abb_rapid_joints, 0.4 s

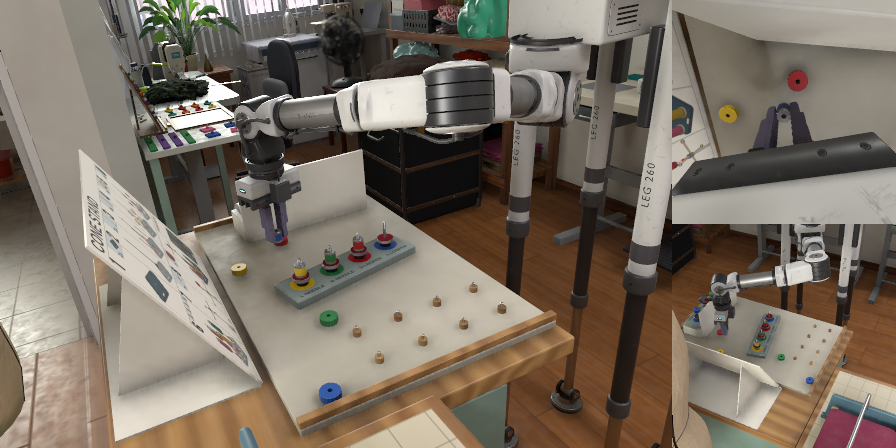R joints -27 104 97 98 77 80 8, 728 -194 58, 0 -1 -100, -97 -23 0, 18. Torso joints 628. Base. Camera 1040 666 501, -41 -80 -44, -86 50 -10
MoveAbsJ [-27.4,103.7,97.3,98.3,77.2,80.2,7.6], vmax, fine, tool0;
g_MoveTo 17.8;
Set_torso [628.5];
Set_base [0.0,0.0,0.0];

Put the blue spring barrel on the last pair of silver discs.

MoveAbsJ [-40.9,107.8,91.9,116.0,74.3,80.4,2.3], vmax, fine, tool0;
g_MoveTo 0.3;
Set_base [-0.1,0.0,0.0];
